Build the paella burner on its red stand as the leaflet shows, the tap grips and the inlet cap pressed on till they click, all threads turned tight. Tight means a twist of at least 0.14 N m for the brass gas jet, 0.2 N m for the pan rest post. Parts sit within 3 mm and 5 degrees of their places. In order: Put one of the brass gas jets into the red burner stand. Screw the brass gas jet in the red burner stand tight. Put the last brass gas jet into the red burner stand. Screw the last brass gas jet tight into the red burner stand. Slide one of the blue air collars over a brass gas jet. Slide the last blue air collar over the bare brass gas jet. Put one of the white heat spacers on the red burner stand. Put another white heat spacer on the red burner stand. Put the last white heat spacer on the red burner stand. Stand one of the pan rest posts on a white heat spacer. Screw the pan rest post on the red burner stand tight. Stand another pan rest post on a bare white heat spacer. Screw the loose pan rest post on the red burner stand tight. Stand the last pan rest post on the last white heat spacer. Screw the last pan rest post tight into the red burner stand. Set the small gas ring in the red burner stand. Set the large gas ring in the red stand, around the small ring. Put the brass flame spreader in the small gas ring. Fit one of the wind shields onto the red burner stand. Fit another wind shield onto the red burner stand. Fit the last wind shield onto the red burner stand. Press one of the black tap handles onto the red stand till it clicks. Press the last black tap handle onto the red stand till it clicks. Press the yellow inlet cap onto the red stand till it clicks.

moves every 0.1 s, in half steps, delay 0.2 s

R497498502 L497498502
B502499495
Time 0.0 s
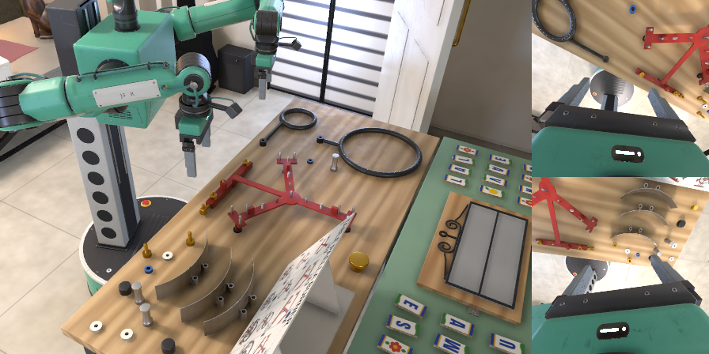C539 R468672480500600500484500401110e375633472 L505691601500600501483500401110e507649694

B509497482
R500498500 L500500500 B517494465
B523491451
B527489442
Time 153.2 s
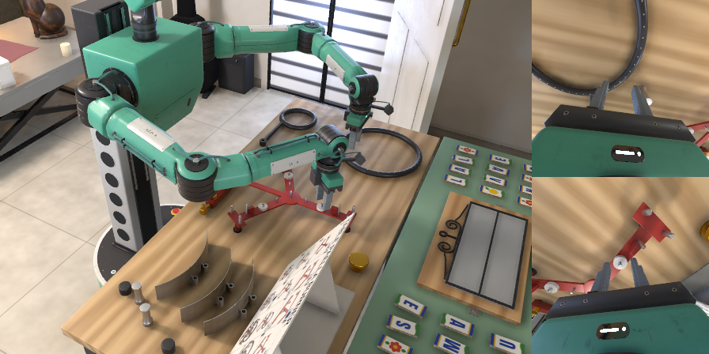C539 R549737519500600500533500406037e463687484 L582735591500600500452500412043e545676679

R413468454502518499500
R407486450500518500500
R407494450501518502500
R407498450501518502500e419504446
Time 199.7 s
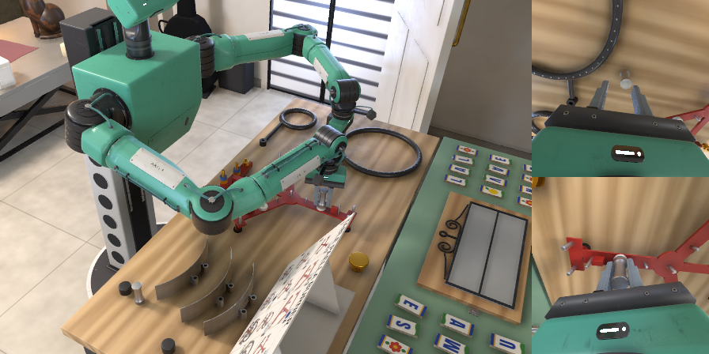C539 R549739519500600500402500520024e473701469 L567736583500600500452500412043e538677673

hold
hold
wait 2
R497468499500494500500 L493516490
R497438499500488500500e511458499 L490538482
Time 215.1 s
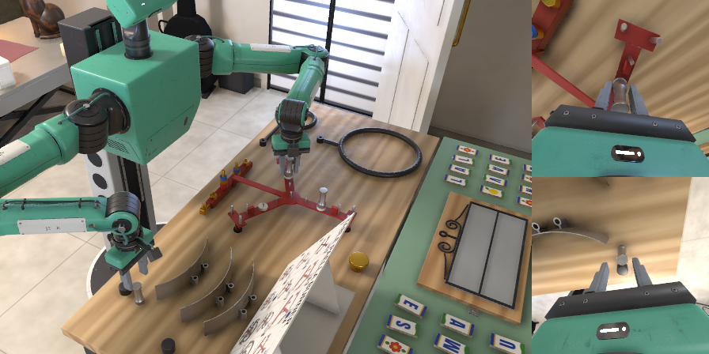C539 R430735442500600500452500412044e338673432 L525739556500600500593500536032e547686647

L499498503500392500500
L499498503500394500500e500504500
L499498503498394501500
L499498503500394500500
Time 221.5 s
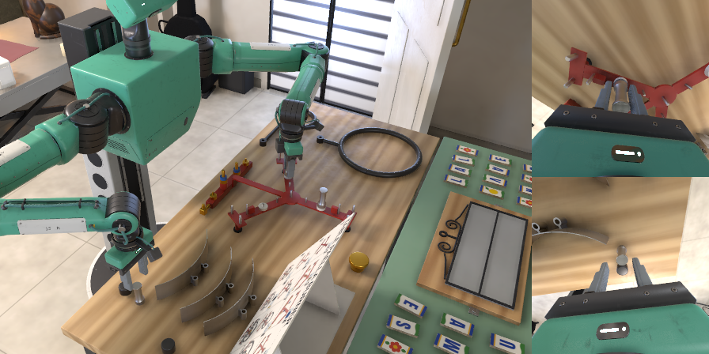C539 R430735442500600500452500412044e338673432 L525739556500600500539500408031e547683647

L499498503500394500500e500504500
L498500501500394500500
L498498501499394498500
L499498503499394498500
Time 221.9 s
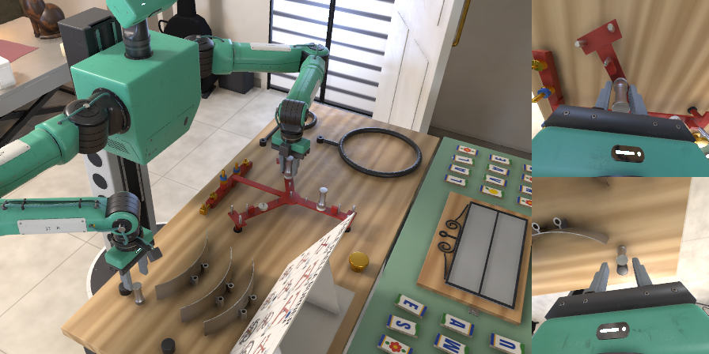C539 R430735442500600500452500412044e338673432 L525739555500600500594500466031e547684647

L499498503498394501500e499502498
L499500503498392501500
L501498502500394500500
L499498503500394500500
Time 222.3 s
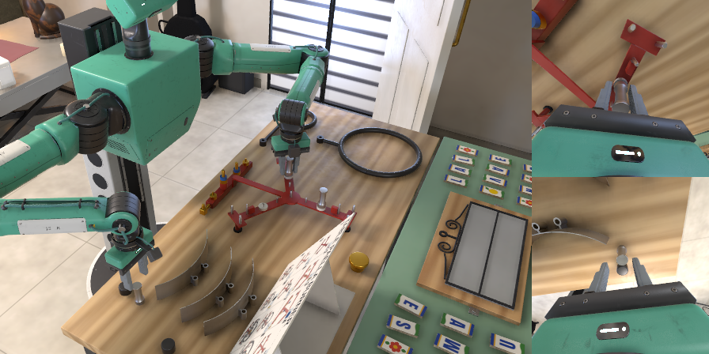C539 R430735442500600500452500412044e338673432 L525739556500600500593500536031e547685647

L499500503500392500500
L499500503500394500500
L498498501500394500500e500504496
L498498501500394500500
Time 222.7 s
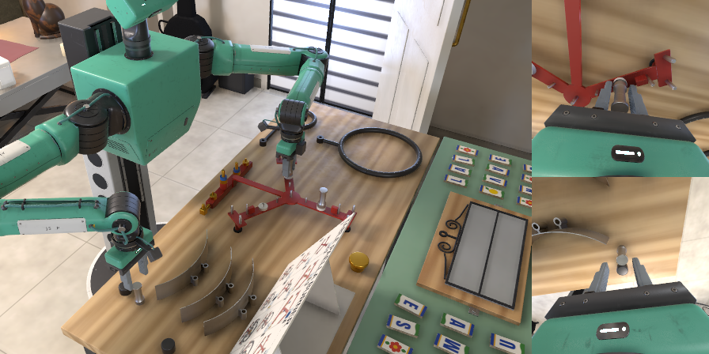C539 R430735442500600500452500412044e338673432 L525739556500600500537500593031e547687647

L498498501500394500500
L499500503500408500500
L499500503500432500500
L499498503500460500500
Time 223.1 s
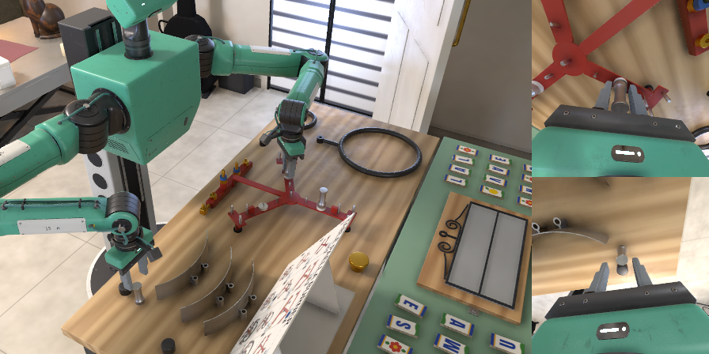C539 R430735442500600500452500412044e338673432 L525739555500600500452500588031e546689647

L499498503500484500500
hold
hold
L498498501500500500485
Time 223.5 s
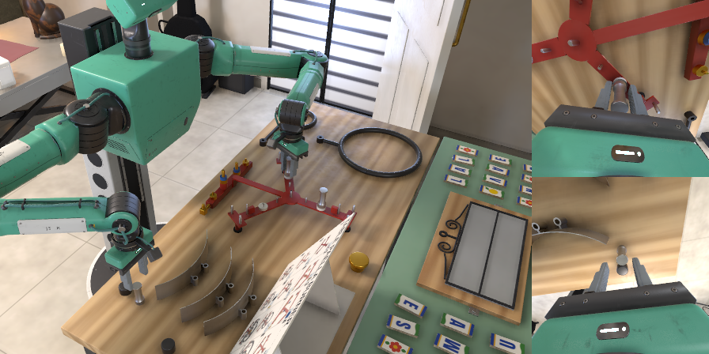C539 R430735442500600500452500412044e338673432 L525739556500600500437500578031e546690647

hold
hold
L499498503
L499498503500526500500e502492504
L499498503500568500490
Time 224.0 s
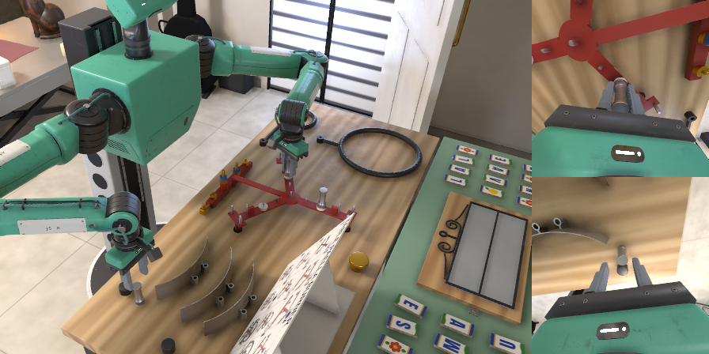C539 R430735442500600500452500412044e338673432 L525739555500600500437500577024e546690647

L499498503500598500500
L499498503500606500500
L499498503500606500500
L499498503500606500500e502486499
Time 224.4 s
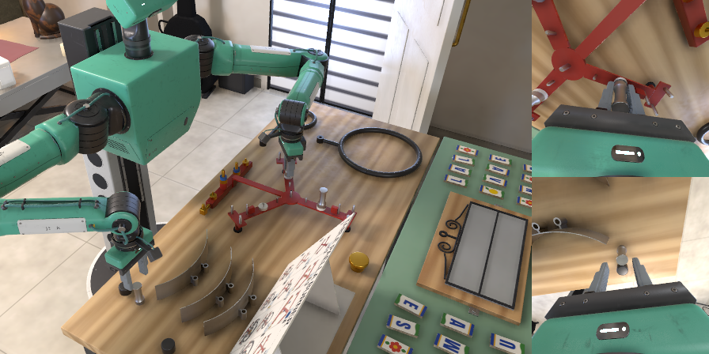C539 R430735442500600500452500412044e338673432 L525739555500600500487500599024e546689647

L499498503500606500500
L498498501500606500500
L498498501500608500500
L498498501500608500500
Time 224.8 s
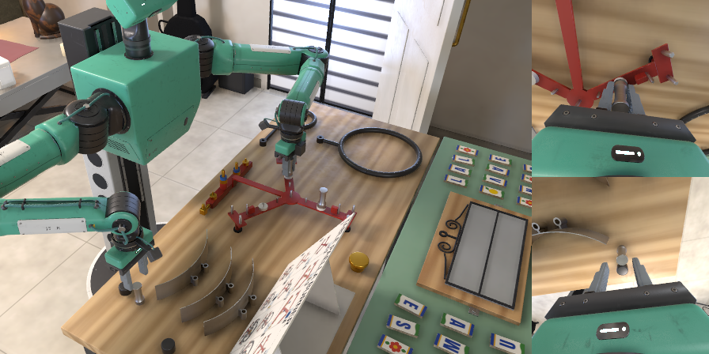C539 R430735442500600500452500412044e338673432 L525739555500600500563500578024e547686647

L498498501500608500500e502488499
L498498501500608500500
L498498501500606500500
L498498501500606500500
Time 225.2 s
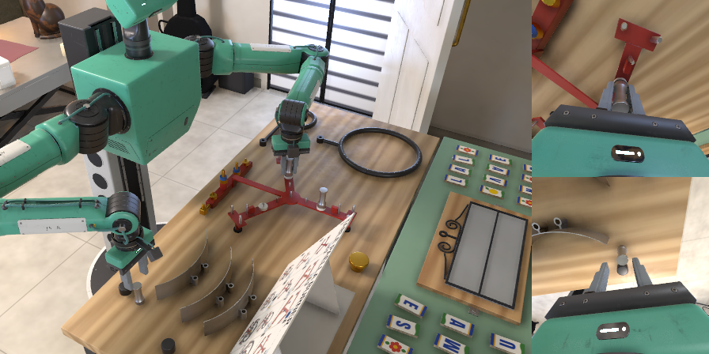C539 R430735442500600500452500412044e338673432 L525739556500600500600500506024e547685647

L498498501500606500500
L498498501500606500500e502488499
L498498501500608500500
L498498501500608500500
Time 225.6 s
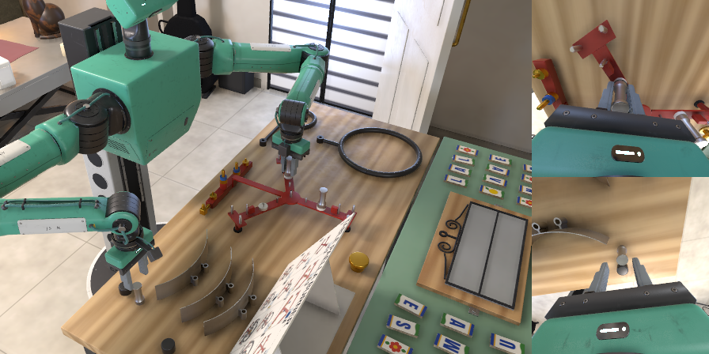C539 R430735442500600500452500412044e338673432 L525739555500600500565500424024e547683647

L496498502500606500500
L496498502500606500500
L496498502500608500500
L496498502500608500500e501490497
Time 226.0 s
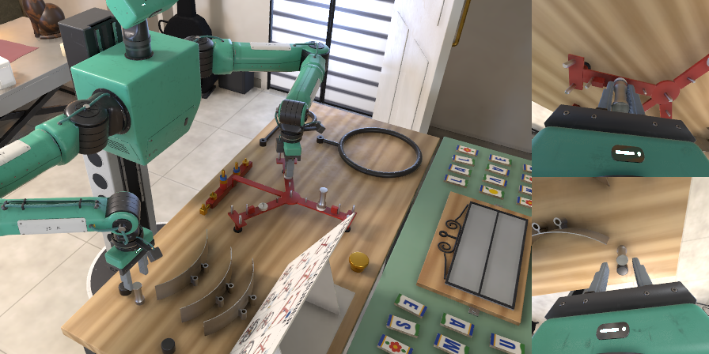C539 R430735442500600500452500412044e338673432 L525739555500600500499500400024e547682647

L496498502500606500500
L496498502500606500500
L496498502500608500500
L496498502500606500500
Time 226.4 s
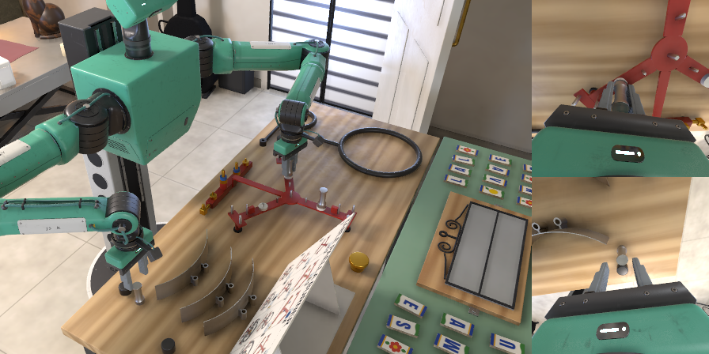C539 R430735442500600500452500412044e338673432 L525739555500600500426500433024e547681647

L496498502500592500500e501494497
L497498504500566500500
L497498504500538500500
hold
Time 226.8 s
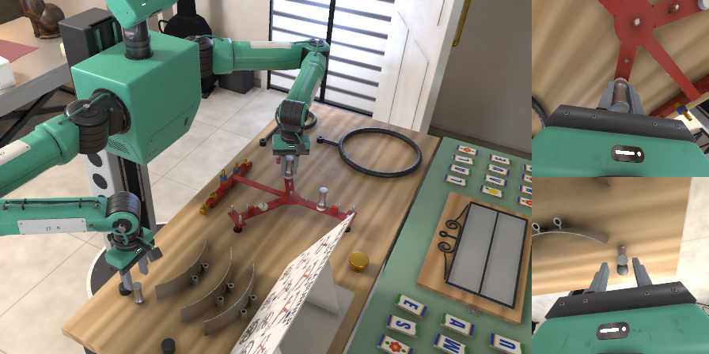C539 R430735442500600500452500412044e338673432 L525739555500600500400500500024e547680647

hold
hold
L498498501500500500510
L498498501500500500508
L499498503
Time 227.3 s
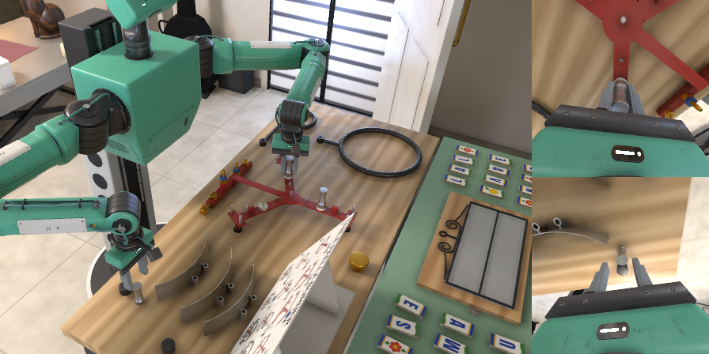C539 R430735442500600500452500412044e338673432 L525739555500600500401500511024e547680647

hold
L499500503500474500500
L499500503500432500500
L499498503500404500500e500502500
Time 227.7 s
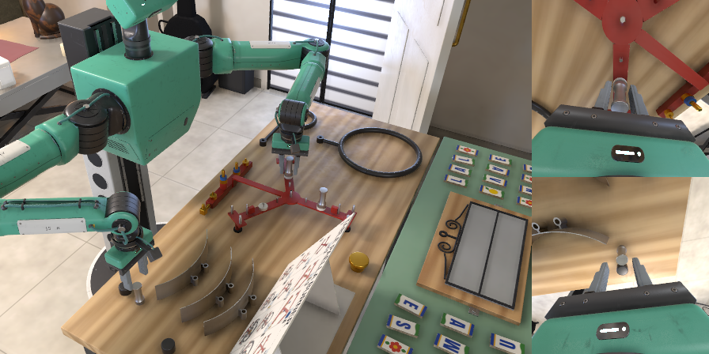C539 R430735442500600500452500412044e338673432 L525739555500600500401500511032e547680647

L499498503500394500500
L499498503500392500500
L499498503500394500500
L499498503500394500500e501500502
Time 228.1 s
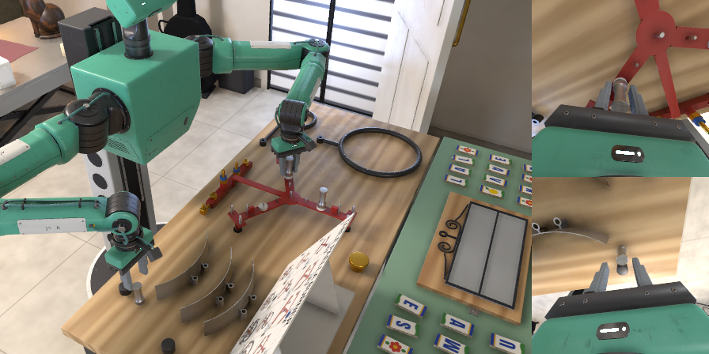C539 R430735442500600500452500412044e338672432 L525739555500600500414500448032e547680647

L498500501500394500500
L498498501500394500500
L499498503498392501500
L499500503498392501500
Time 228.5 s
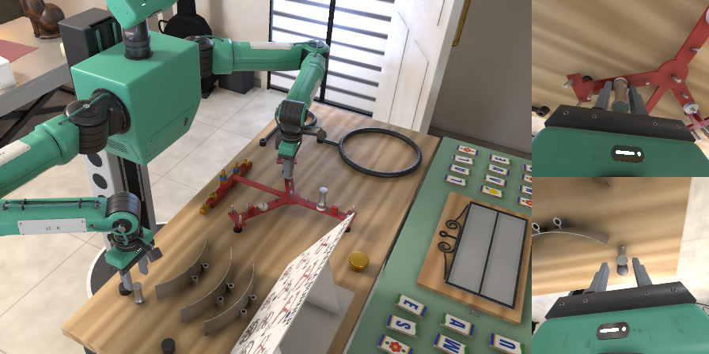C539 R430735442500600500452500412044e338673432 L525739555500600500479500402032e547681647

L499500503500394500500
L499498503500394500500e500500500
L499498503500394500500
L499498503500394500500
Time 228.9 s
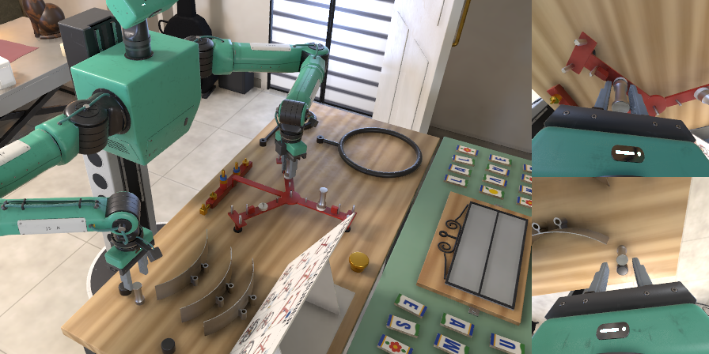C539 R430735442500600500452500412044e338673432 L525739555500600500557500418032e547684647

L499500503500394500500
L499500503499392498500
L500498500499394498500
L498498501500394500500e501502497
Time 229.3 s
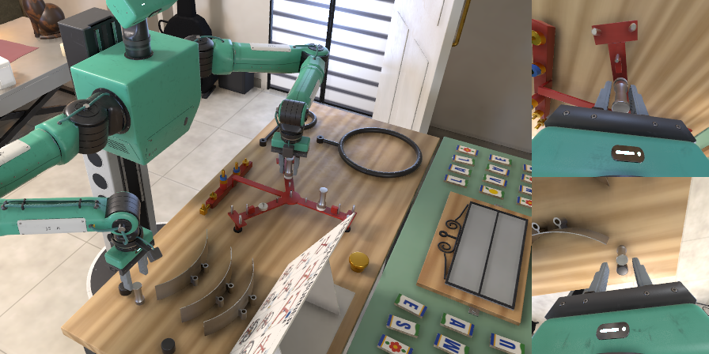C539 R430735442500600500452500412044e338673432 L525739556500600500600500496032e547685647

L499498503500394500500
L499498503500394500500
L499500503498394501500
L499500503500392500500
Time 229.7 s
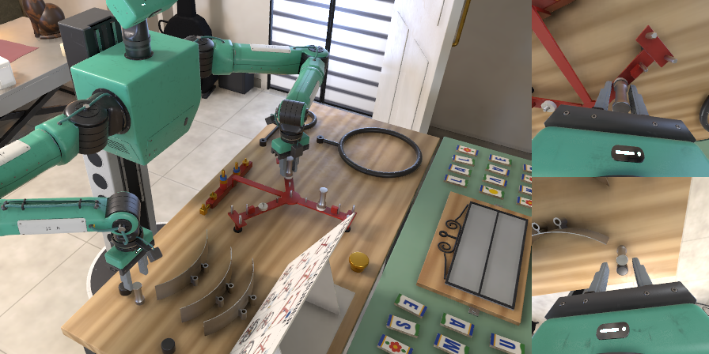C539 R430735442500600500452500412044e338673432 L525739555500600500578500562032e547686647

L499498503500392500500e500504500
L498498501500394500500
L499498503500394500500
L499500503500408500500
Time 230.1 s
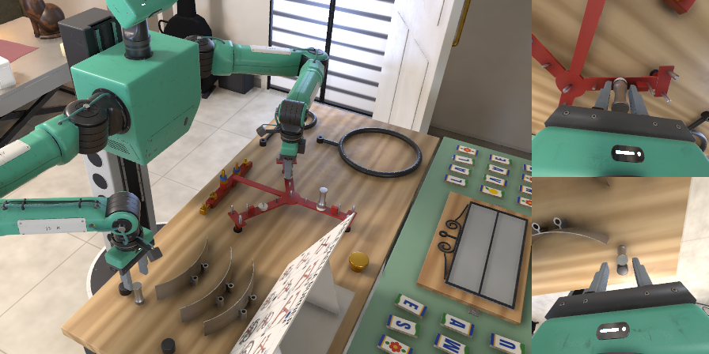C539 R430735442500600500452500412044e338673432 L525739555500600500507500600032e546688647

L499500503500434500500
L499498503500460500500
L499498503500482500500
hold
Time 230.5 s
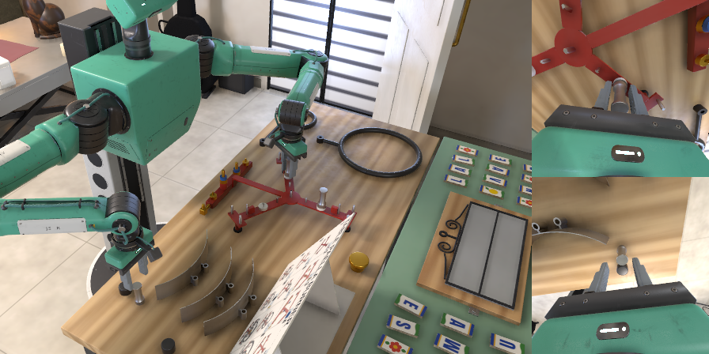C539 R430735442500600500452500412044e338673432 L525739555500600500443500582032e546690647

hold
L500498500500502500484
hold
hold
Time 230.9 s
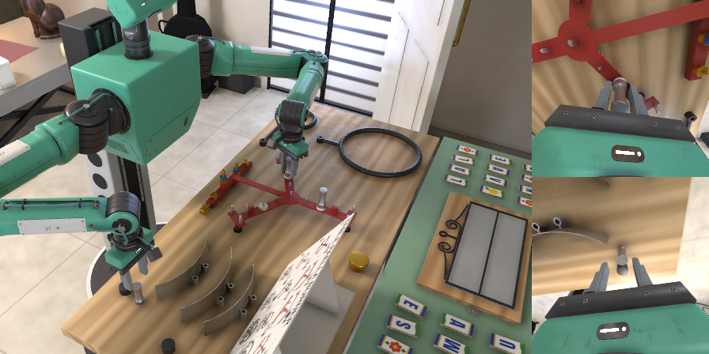C539 R430735442500600500452500412044e338673432 L525739556500600500437500578032e546690647

hold
L499498503499524498500
L499498503499568498500e502488504
L499498503500598500500
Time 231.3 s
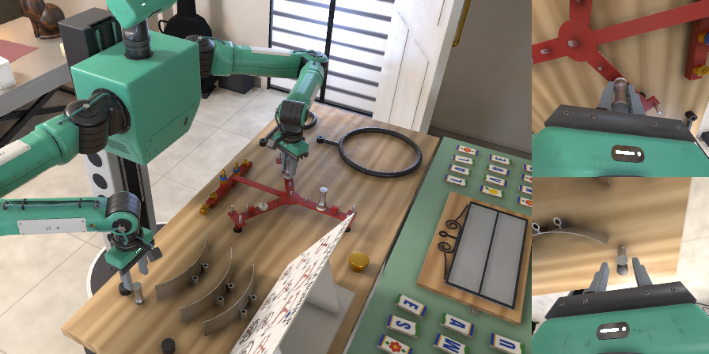C539 R430735442500600500452500412044e338673432 L525739555500600500439500579024e546690647

L499498503500606500500
L499498503500606500500
L499498503500608500500
L499498503500606500500e501490497
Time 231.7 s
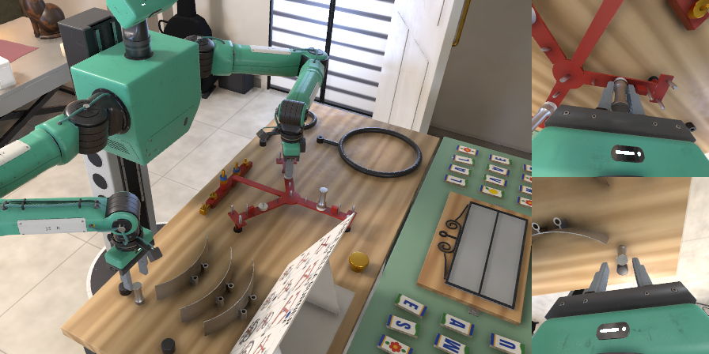C539 R430735442500600500452500412044e338673432 L525739555500600500508500600024e546688647

L498498501500606500500
L498498501500608500500
L498498501500608500500e502490499
L498498501500606500500
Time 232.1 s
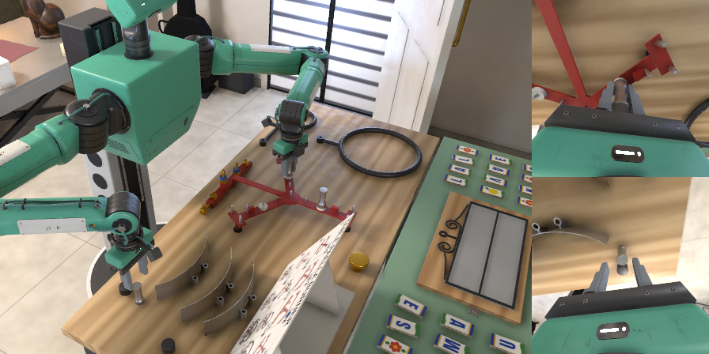C539 R430735442500600500452500412044e338673432 L525739555500600500584500554024e547686647

L498498501500606500500
L498498501500606500500
L498498501500606500500e502490499
L498498501500608500500
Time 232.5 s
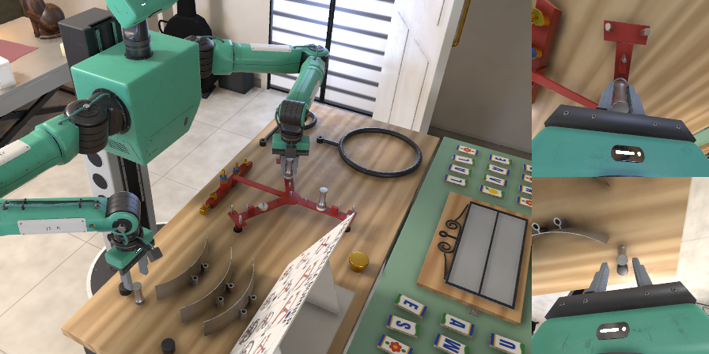C539 R430735442500600500452500412044e338673432 L525739556500600500599500485024e547685647

L498498501500608500500
L498498501500606500500
L498498501500606500500
L498498501500606500500e501490497
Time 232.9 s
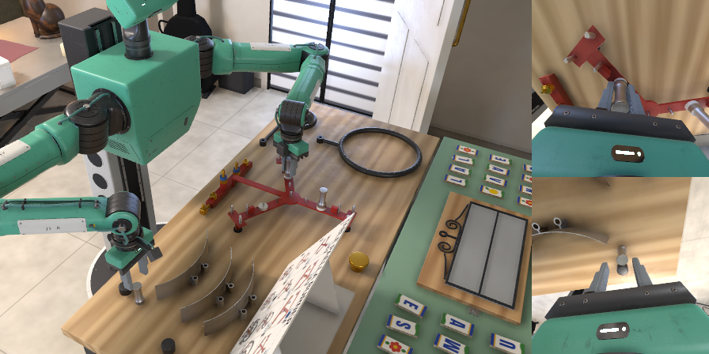C539 R430735442500600500452500412044e338673432 L525739555500600500557500418024e547683647

L496498502500608500500
L496498502500608500500
L496498502500608500500
L496498502500606500500
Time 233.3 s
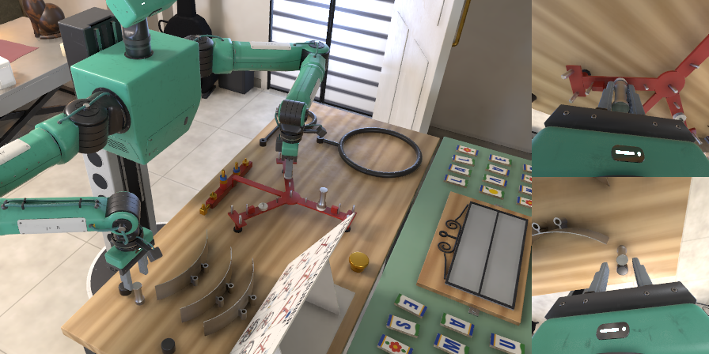C539 R430735442500600500452500412044e338672432 L525739555500600500469500405024e547681647

L496498502500606500500e501492497
L496498502500606500500
L496498502500606500500
L496498502500592500500
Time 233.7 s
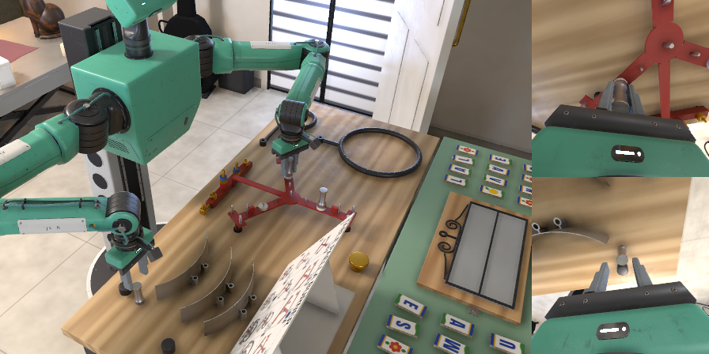C539 R430735442500600500452500412044e338672432 L525739555500600500414500449024e547680647

L498498501500566500500
L499498503500538500500
hold
L499498503500502500500
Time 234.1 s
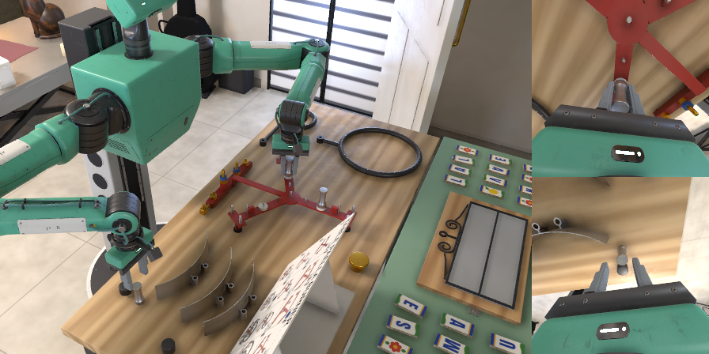C539 R430735442500600500452500412044e338673432 L525739555500600500400500507024e547680647

hold
hold
L498498501500500500510
L498498501500500500507
hold
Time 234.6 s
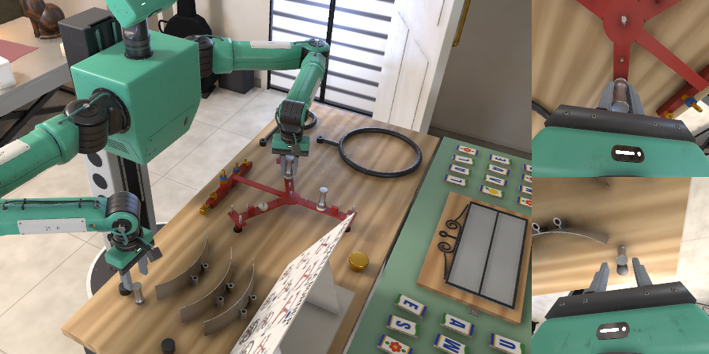C539 R430735442500600500452500412044e338673432 L525739555500600500401500510024e547680647

L499498503
L499500503500476500500e501492497
L499500503500432500500
L499498503500402500500
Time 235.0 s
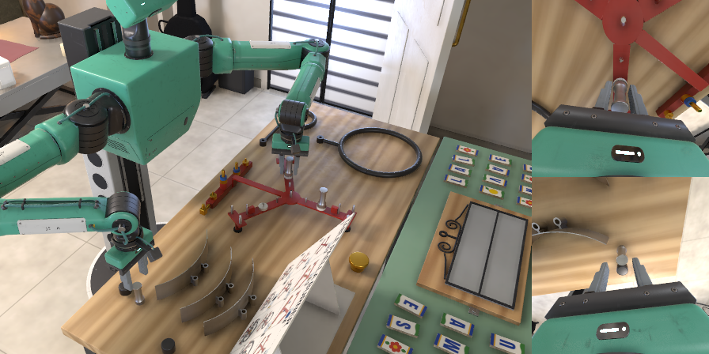C539 R430735442500600500452500412044e338673432 L525739555500600500400500508031e547680647

L499498503500396500500
L499500503500394500500
L499500503500394500500
L499498503500392500500
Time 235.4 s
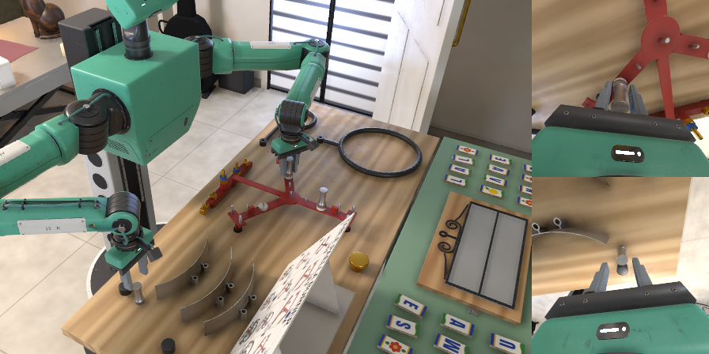C539 R430735442500600500452500412044e338673432 L525739555500600500420500440031e547680647

L499498503498392501500e499502503
L499498503498394501500
L499498503500394500500
L498500501500394500500
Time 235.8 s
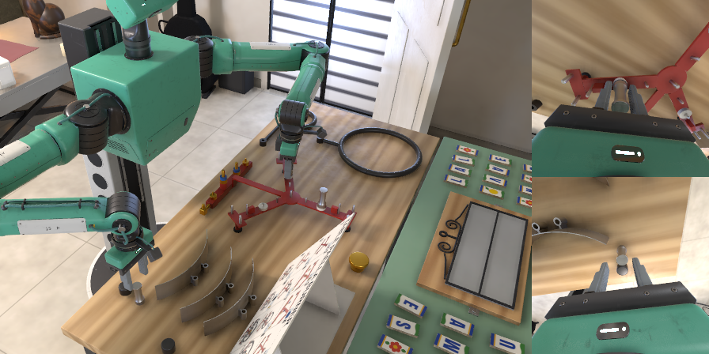C539 R430735442500600500452500412044e338673432 L525739555500600500490500401031e547682647

L498500501500394500500
L499498503500394500500e500502500
L499498503500394500500
L499498503499394498500
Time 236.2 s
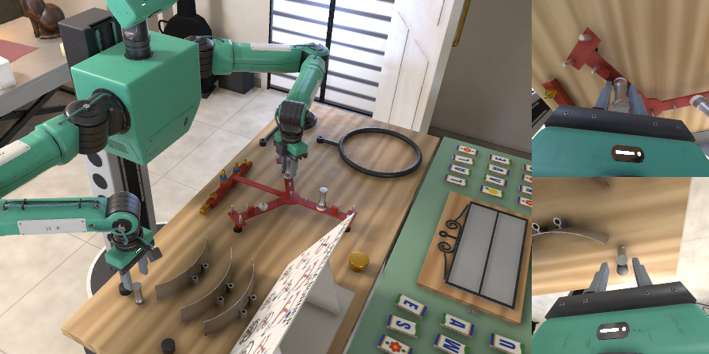C539 R430735442500600500452500412044e338673432 L525739555500600500566500425031e547683647

L499500503499394498500
L499500503498394501500
L499498503498394501500e499502498
L499498503500394500500
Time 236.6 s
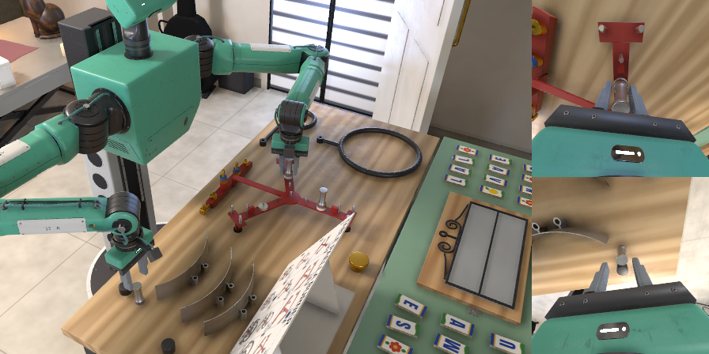C539 R430735442500600500452500412044e338673432 L525739555500600500600500506031e547685647

L498498501500394500500
L498498501500394500500
L499500503500394500500
L499500503500394500500
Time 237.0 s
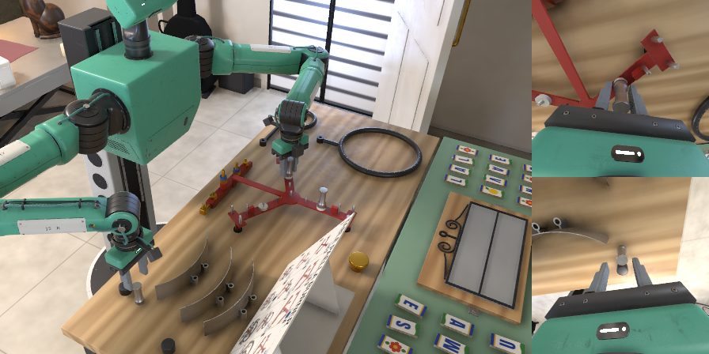C539 R430735442500600500452500412044e338673432 L525739555500600500563500577031e547687647

L499498503500394500500e500504500
L499498503500394500500
L499498503500394500500
L498500501500408500500
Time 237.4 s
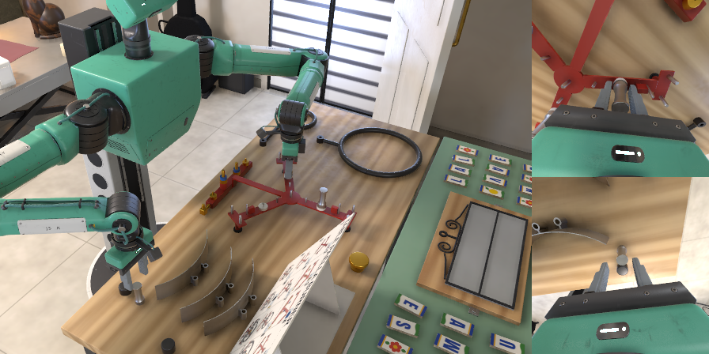C539 R430735442500600500452500412044e338673432 L525739555500600500497500600031e546688647

L499500503500432500500
L501498502500460500500
L501498502499484498500
hold
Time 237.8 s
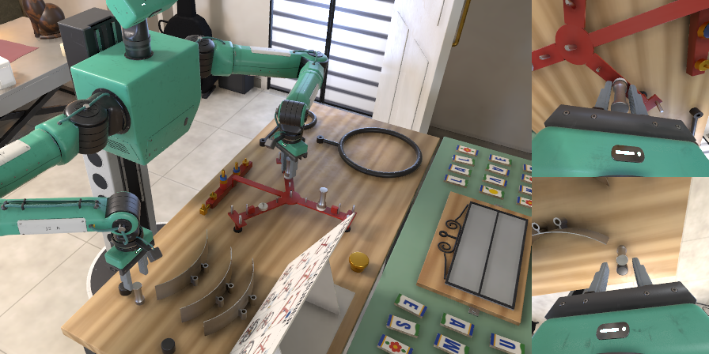C539 R430735442500600500452500412044e338673432 L525739556500600500440500580031e546690647

L499498503500500500500
L498498501500500500485
hold
hold
